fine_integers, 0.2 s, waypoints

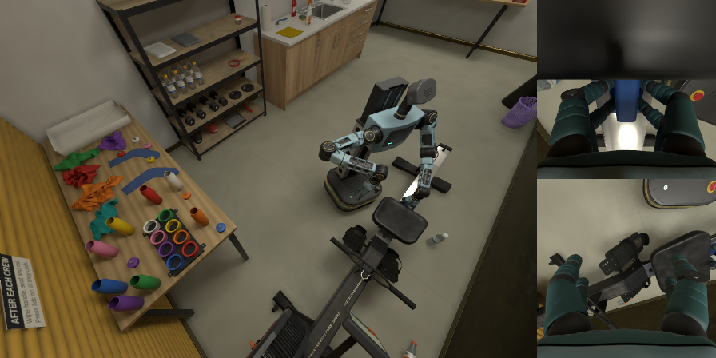R 328 -330 770, 0 0 -100, 0 100 0, 112, tips 19 -66 131, 19 66 131, -19 66 131, -19 -66 131. L 426 119 415, -1 0 -100, -91 -41 1, 23, tips 19 20 130, 19 -19 130, -19 -19 131, -19 20 131. Base. Camera 701 -1071 1869, -54 16 -83, 36 93 -5
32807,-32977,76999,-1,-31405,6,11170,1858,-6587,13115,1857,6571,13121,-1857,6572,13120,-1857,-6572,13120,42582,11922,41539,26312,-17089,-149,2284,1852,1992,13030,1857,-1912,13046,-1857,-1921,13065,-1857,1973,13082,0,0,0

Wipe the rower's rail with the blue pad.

32839,-32923,77007,1,-31409,17,11170,1858,-6583,13116,1857,6567,13123,-1857,6567,13123,-1857,-6567,13123,43202,12556,41197,26281,-17139,-155,841,1856,-683,11757,1857,2104,10454,-1857,2220,10326,-1857,-2318,10096,4,13,-4
